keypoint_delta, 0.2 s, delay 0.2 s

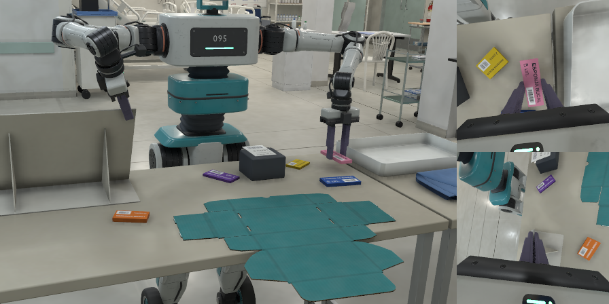R -270 358 1501, 13 82 55, 29 50 -82, 3. L 393 558 1821, 0 100 1, 92 0 40, 43. Base. Camera 607, 1 29 96, 100 -3 0

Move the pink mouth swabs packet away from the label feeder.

R462500485501502496499498503 L501539501520500508476499489 B500500500
